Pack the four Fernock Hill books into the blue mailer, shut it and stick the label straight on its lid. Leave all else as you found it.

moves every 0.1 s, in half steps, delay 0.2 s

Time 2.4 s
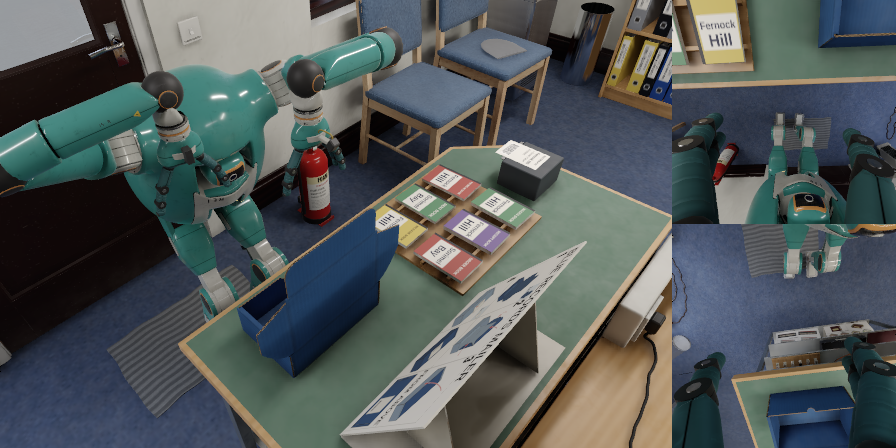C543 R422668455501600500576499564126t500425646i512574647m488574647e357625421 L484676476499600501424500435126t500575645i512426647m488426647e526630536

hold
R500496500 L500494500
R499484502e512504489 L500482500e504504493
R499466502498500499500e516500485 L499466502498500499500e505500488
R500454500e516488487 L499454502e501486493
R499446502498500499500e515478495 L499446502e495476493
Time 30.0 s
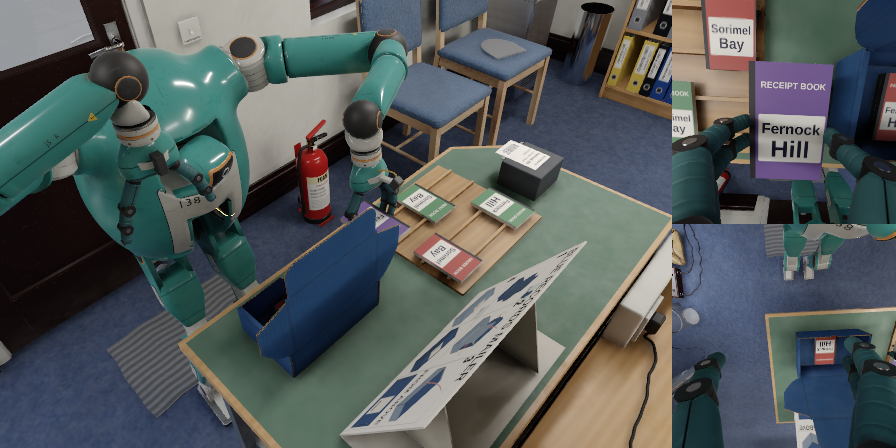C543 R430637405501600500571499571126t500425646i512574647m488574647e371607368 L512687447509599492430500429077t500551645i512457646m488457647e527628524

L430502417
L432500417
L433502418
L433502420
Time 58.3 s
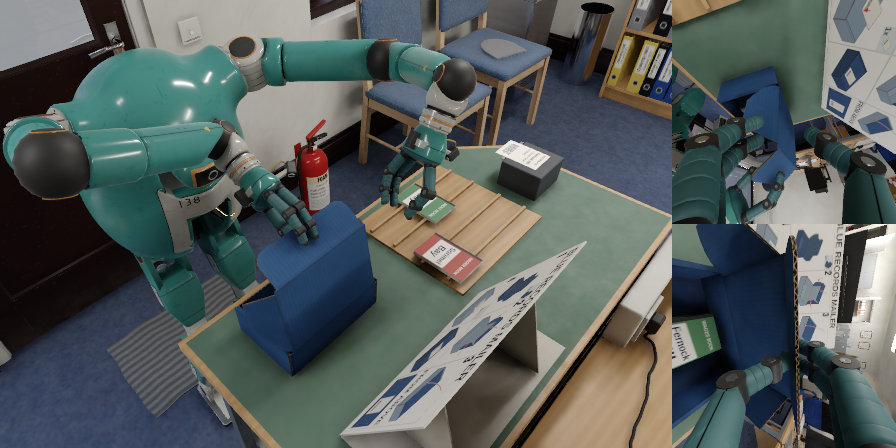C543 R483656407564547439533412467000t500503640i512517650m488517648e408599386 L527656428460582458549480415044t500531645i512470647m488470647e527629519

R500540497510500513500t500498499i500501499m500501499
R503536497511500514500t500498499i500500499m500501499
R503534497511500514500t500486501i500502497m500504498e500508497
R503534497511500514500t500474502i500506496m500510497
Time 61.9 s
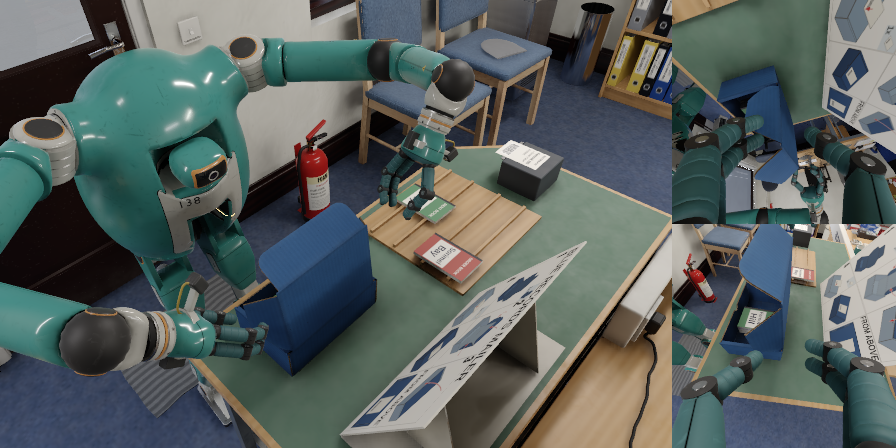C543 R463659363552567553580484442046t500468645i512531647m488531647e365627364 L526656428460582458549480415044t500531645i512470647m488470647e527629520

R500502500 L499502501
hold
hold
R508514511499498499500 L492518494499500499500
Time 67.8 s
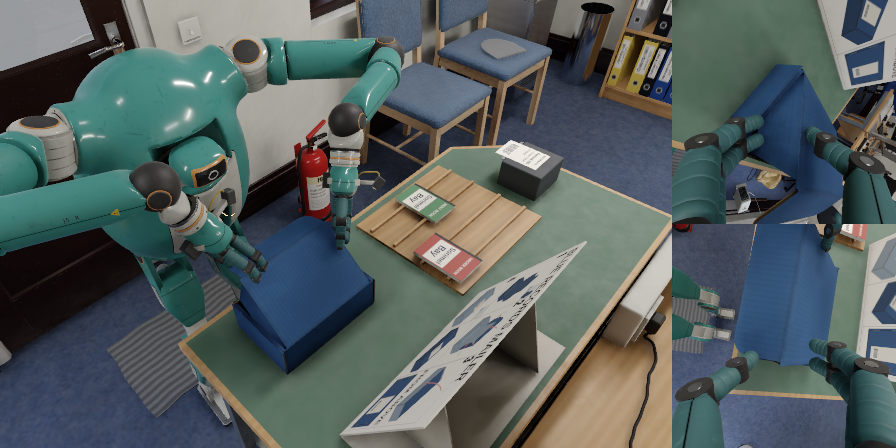C543 R458667404532593517580483443056t500463645i512535647m488536646e369610367 L498684434491582443500443418045t500531646i512470647m488470647e527636538

R541500550510522524500
R539510546510520524500
R537520537508514517500 L507490496500502500500
R531532526 L520472489500506500500t500498500
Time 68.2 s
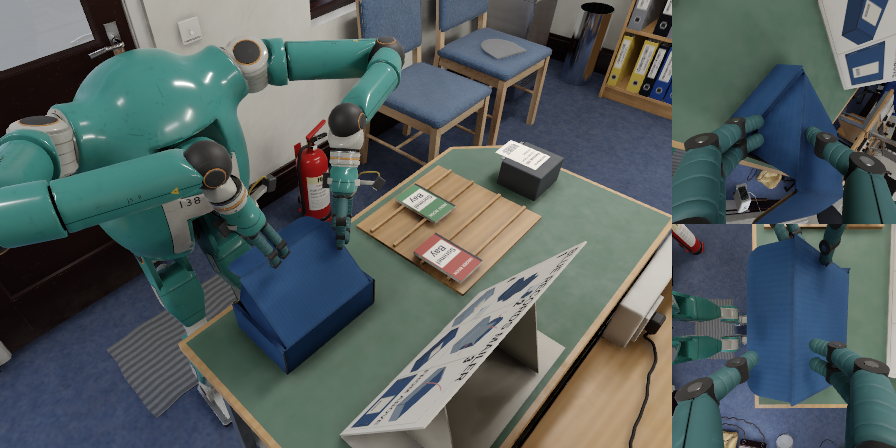C543 R466668415517596521572503430056t500463645i512535647m488536646e388609372 L498684434491582443500443418045t500532646i512470647m488470647e527637538

R521530513500502500500 L530462479500512497500
R508516506 L531468469500520492500
R501506501500500500500 L529476461501528487500t500501500
L527484456503530486500
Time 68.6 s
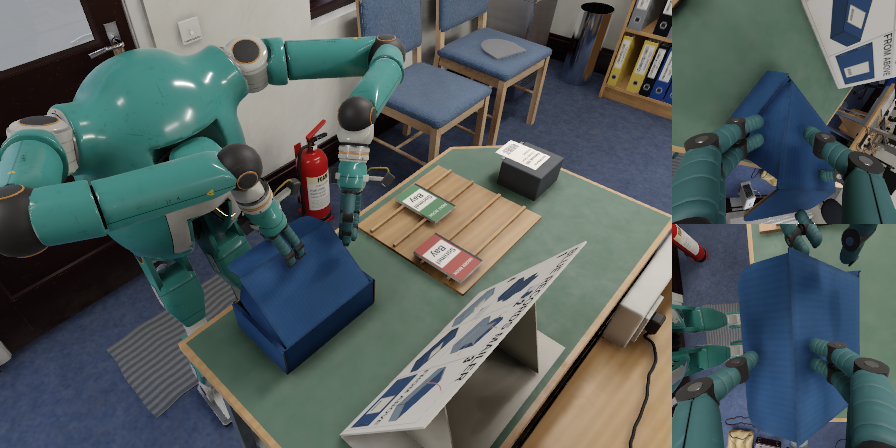C543 R471673419515596522569506428056t500463645i512535647m488537646e395612374 L504677430488582444491443418043t500530646i512470647m488470647e527634535

R500502500 L523488455502530484500
Rm500498501 L514492452502530484500
L502500445500530486500
L485510433502528487500
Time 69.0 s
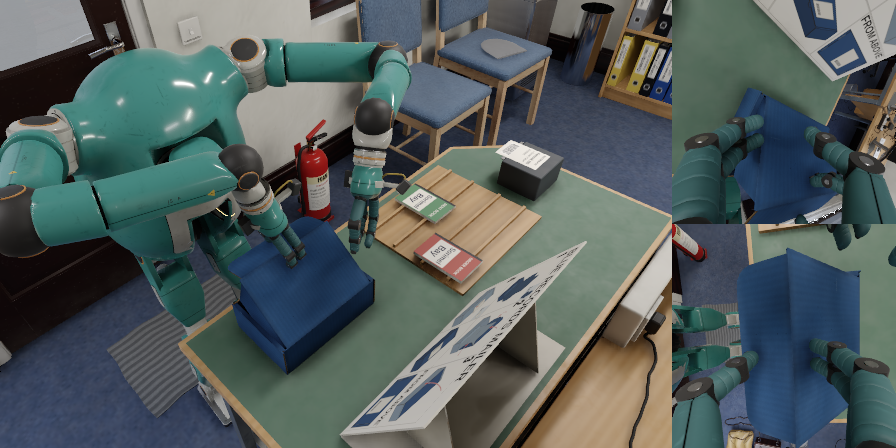C543 R471673419515597522569506428056t500463645i512535647m488537646e395612374 L508675420485584449467447422044t500531646i512470647m488470647e527634523

L471518422501526487500
Rm500498500 L461522415502528484500
L458524412502528484500
Rm500498500 L457526411502528484500
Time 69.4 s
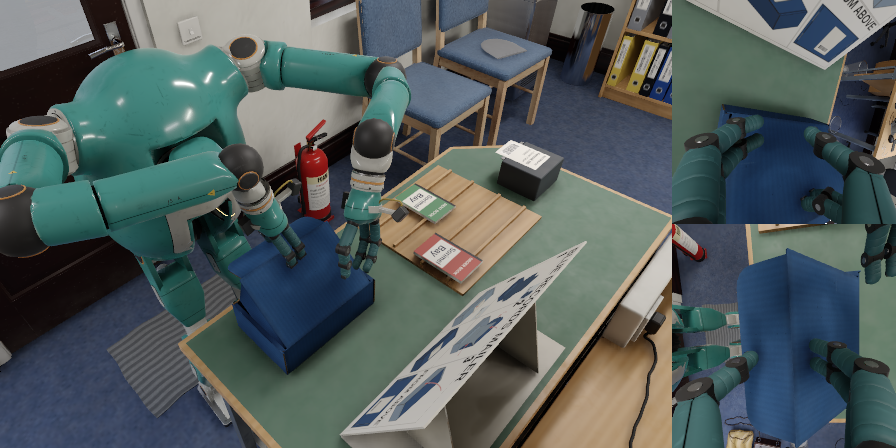C543 R471673419515596522569506428056t500463645i512535647m488536647e395612374 L503678404483587453446452431044t500531646i512470647m488470647e524636505

L464538423500526486500
L475558443499518490500
Rm500497499 L486566466499510496500
L494560486
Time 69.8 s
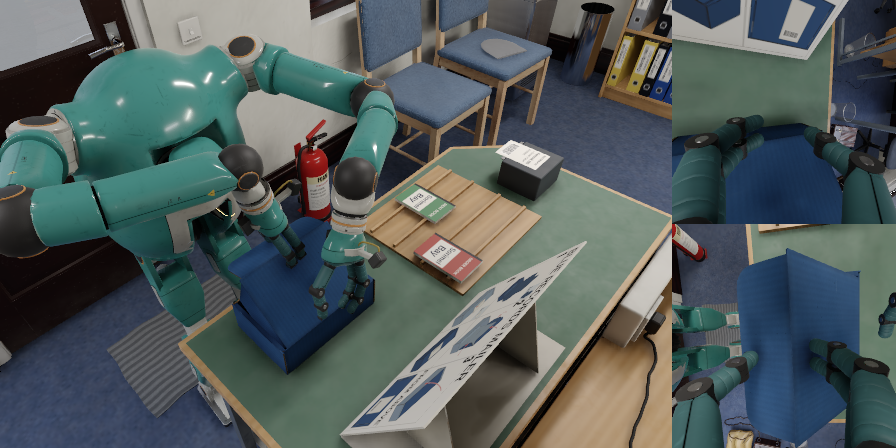C543 R471673419515596522569506428056t500463645i512535647m488537647e395612374 L495687388482589457430458442044t500531646i512470647m488470647e515640487

L500540497499500499500
L501520501
hold
hold
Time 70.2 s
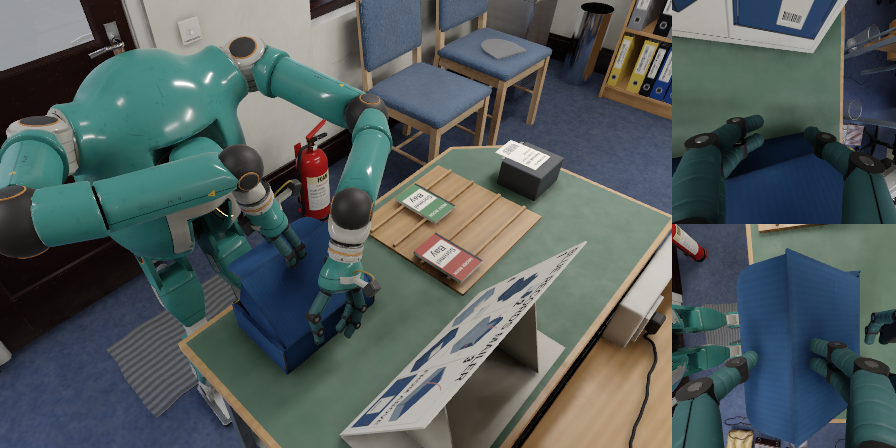C543 R471673419515596522569506428056t500463645i512535647m488536646e395612374 L494696386483589457429459444044t500531646i512470647m488470647e514644485

hold
R503506497493500493500 L494500506
R506510494486500486500 L489500511
R506514494480500480500e490484501 L490500510
R506516494479500479500m500501500
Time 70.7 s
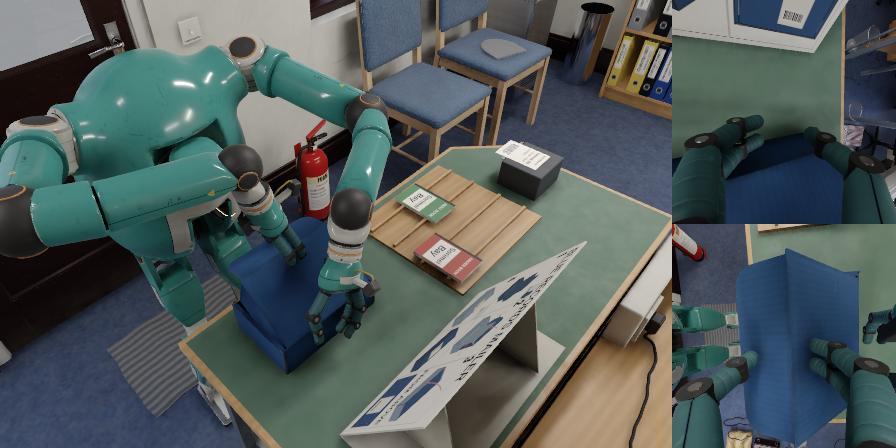C543 R472674418518597519570501428055t500463645i512535647m488534646e394611373 L494696387483589457429459443044t500531646i512470647m488470647e514644486

R506516494480500480500t500501500 L500500500
R509518492485500484500t500502500m500502500
R511518489489500489500
R513518487
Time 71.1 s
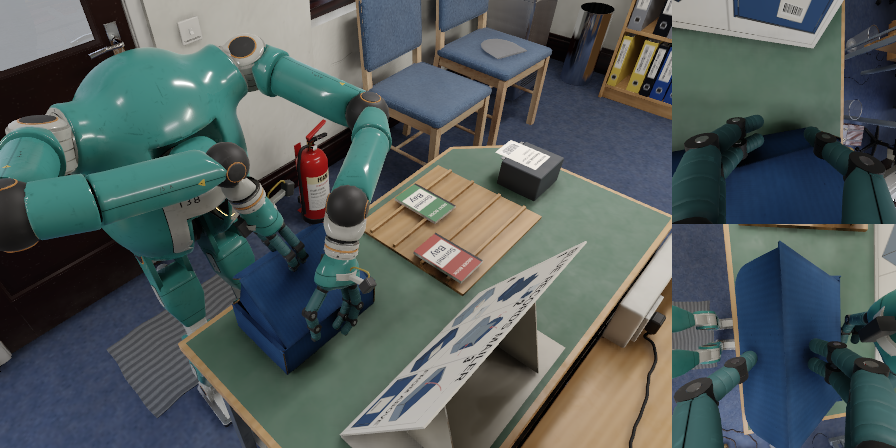C543 R473677417532595505568481430056t500462645i512535647m488535646e393609373 L493696388483589457429459443044t500531646i512470647m488470647e514644487

R513516485
R513514485501500501500
R510510490t500503501
hold
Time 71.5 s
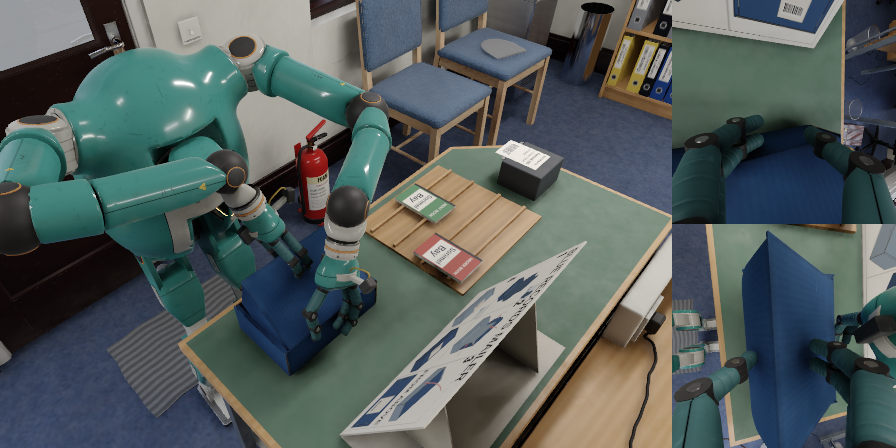C543 R475680414535594502568476430057t500462645i512535647m488536646e394611373 L493696388483589457429458443044t500531646i512470647m488470647e514644487

hold
Rt500505500 Lm500501500
R503504497
R503510497494500497500
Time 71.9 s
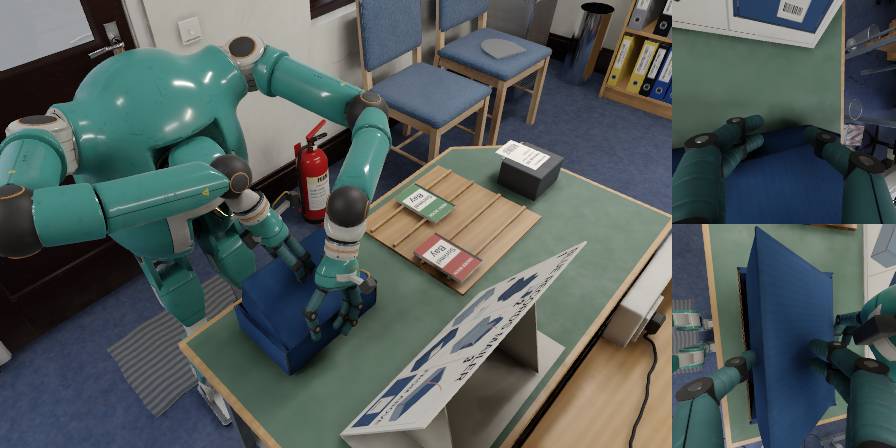C543 R476680414534594503568477430057t500461646i512535647m488536646e394612373 L493696388483589457429458444044t500531646i512470647m488470647e514644487

R504518496490500493500t500505499
R500522500487500487500
R496524501486500486500
R493522504485500484500
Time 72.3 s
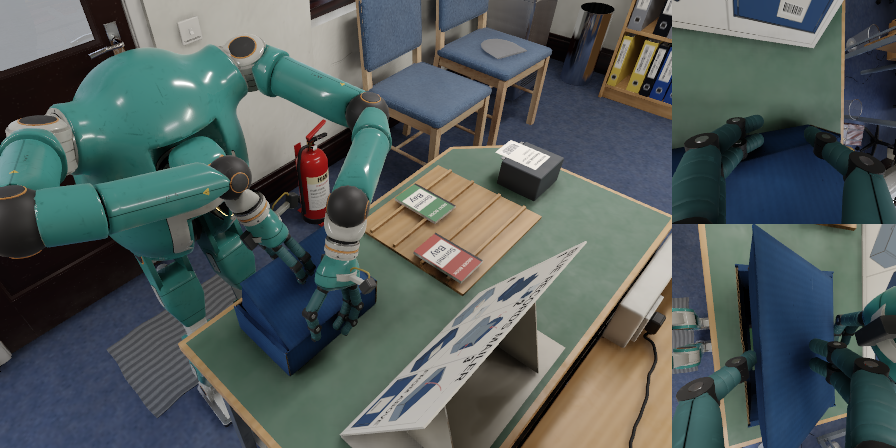C543 R476682414537593499567472431056t500463646i512535647m488536646e394612373 L493696388483589457429458444044t500531646i512470647m488470647e514644487

R490522507485500484500 Lm500501499
R490520510485500484500m500500501e507508501
R491518508486500486500e510508501
R494510506492500491500t500502500m500497500
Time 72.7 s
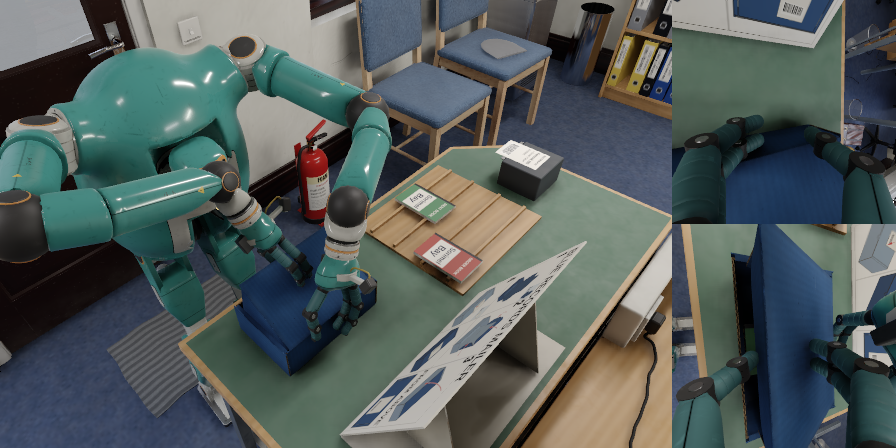C543 R475687415547587489563458435055t500464645i512535647m488538646e395614373 L493696388483589457429458444044t500531646i512470647m488471646e514644487

Rt500501500m500496500
R500502500499500499500m500495500 Lm500499501
Rt500501500m500494500
Rt500501500
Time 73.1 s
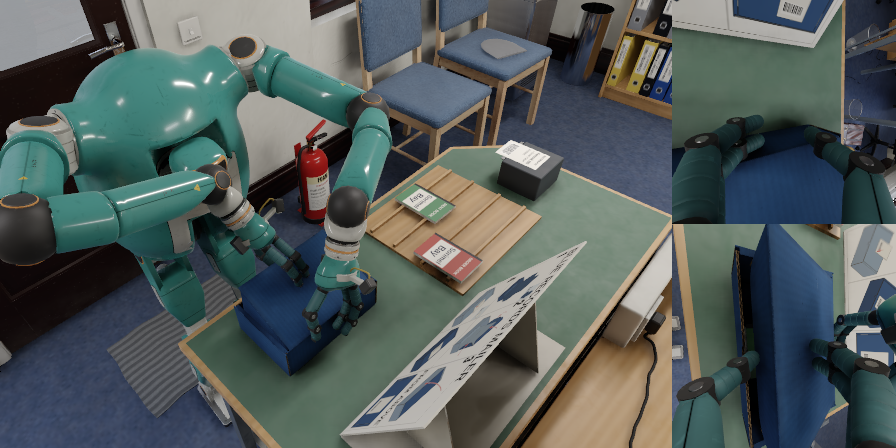C543 R474688416552584485561451438056t500464645i512536647m488539647e395615373 L493696388483589457429458444044t500531646i512470647m488471646e515644486

R500500500500500503500m500494499 Lt500497500i500503500m500503500
R500494500510500513500t500500501m500494499 Lt500495499i500503499
R499486501521500521500m500493499 L500496500t500490497i500508498m500508498
R496484501527500524500 L501474499503502497500t500486496i500511497m500511497
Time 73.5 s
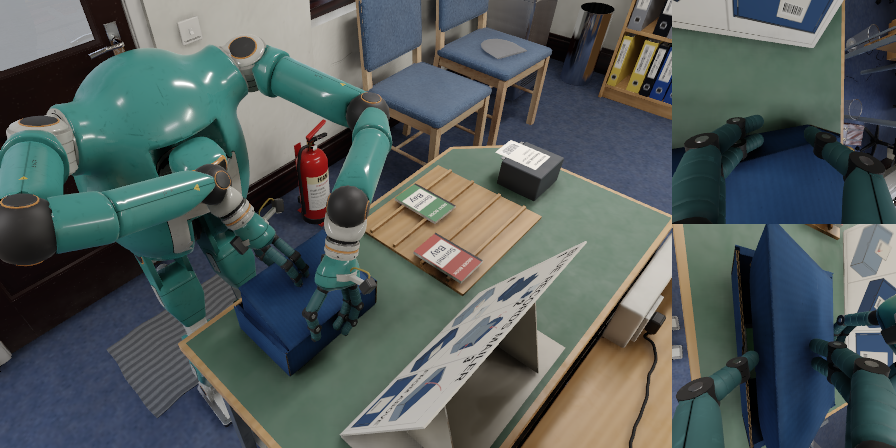C543 R474688416550585485562452438057t500463645i512536647m488539647e395614373 L493696388483589457429458444042t500530646i512471647m488470647e515645487

R496488504527500524500t500503499i500499500m500496499 L501448499504504493500t500502501i500500501m500501500
R494498506522500523500t500505498i500496499m500495499 L506430506507508490500t500507502
R494512508520500520500t500500499i500501500m500496500 L514430517510512487500
R494522508513500513500i500501500m500494500 L528446540513514482500
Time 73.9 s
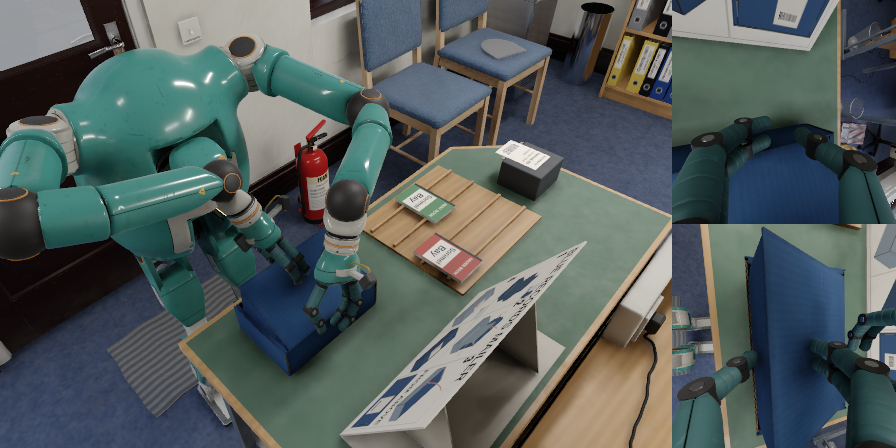C543 R473685417535594501568475431057t500464646i512535647m488540647e394612373 L493689388484590459426462444028t500522644i512477646m488477645e514638485

R493528507m500493500e506512500 L541470564516518476500
R494526506i500501500m500492500e504508501 L548482577517520475500i500499500
R494526506501500501500m500491500e504510501 L549484581519520476500
R496526504 L550490582520520475500
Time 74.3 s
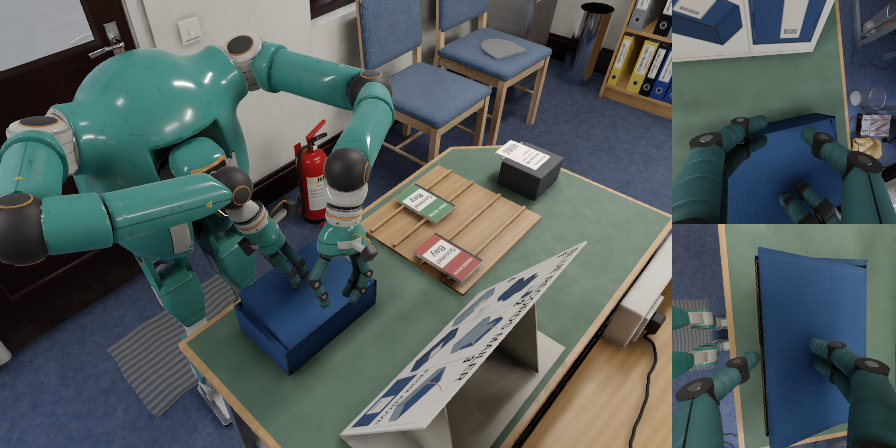C543 R472689418529596508569485430057t500464645i512535647m488540647e395615373 L500679398494595470415479451037t500528645i512474647m488474646e517629490

R497526503m500492499 L550492582519520476500
L553492582516518479500
R499504501 L556494582514516480500
R496484501m500495500 L559498585514514483500
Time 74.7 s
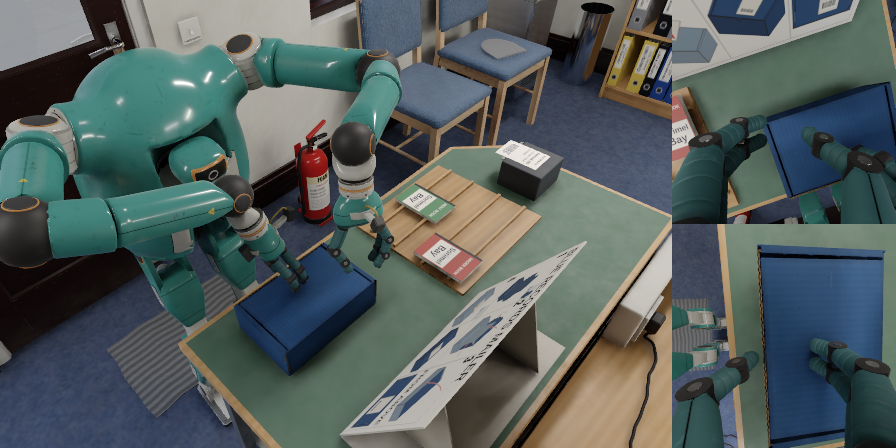C543 R471693419529595508569485430055t500463645i512536647m488535646e396616373 L511676416508598482407501463037t500528645i512473647m488474646e522624502

R492460500 L559500585513512485500
R477442483m500501500 L559500585511512486500
R456442464m500504500 L559500585511512486500
R438454446501500501500m500505500 L559500585511512483500
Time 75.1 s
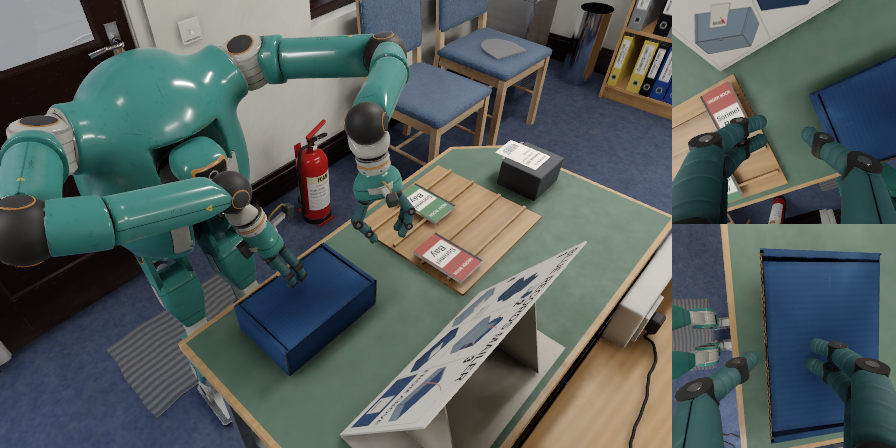C543 R470687419528596509570486430053t500463645i512536647m488531646e392613372 L524676435519598489405516474037t500528645i512473647m488474646e526622516

R430468434 L559500585511512483500e501482575
R428478430e401488485 L559502585511512486500
R428478430501500501500e400488492 L560500584511512486500
R428478430e401492499 L559500585513512485500
